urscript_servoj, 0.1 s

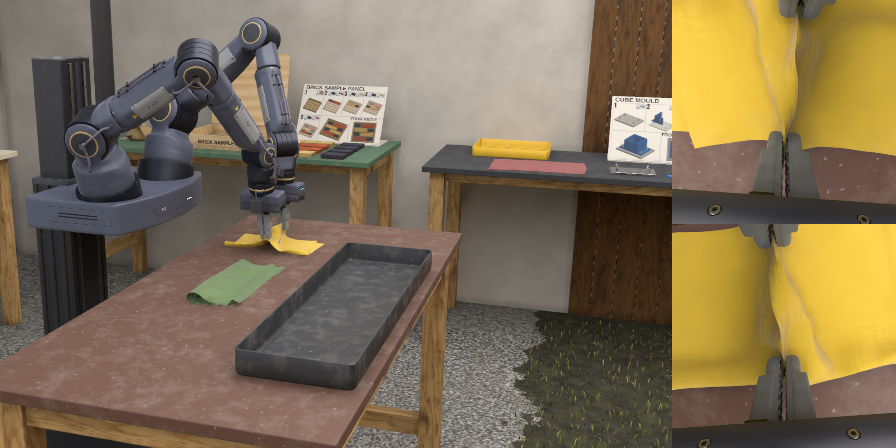R joints -10 61 18 103 -54 33 -17, 417 28 45, 1 16 -99, 100 -7 0, 3. L joints -9 50 -3 110 -40 28 -49, 424 134 45, 0 0 -100, -100 6 0, 3. Torso joints 573. Base. Camera 1222 -1916 618, -29 92 -25, 95 30 1
servoj([-0.1792, 1.0586, 0.3208, 1.7948, -0.9383, 0.5804, -0.2944]) # right
rq_move(248) # right
servoj([-0.1614, 0.8684, -0.0467, 1.9251, -0.6990, 0.4955, -0.8609]) # left
rq_move(249) # left
set_torso([0.573])
set_base([0.000, 0.000, 0.0000])

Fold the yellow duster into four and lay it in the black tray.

servoj([-0.1760, 1.0357, 0.3363, 1.8010, -0.9227, 0.6001, -0.3041]) # right
rq_move(243) # right
servoj([-0.1605, 0.8419, -0.0336, 1.9305, -0.6890, 0.5198, -0.8693]) # left
rq_move(255) # left
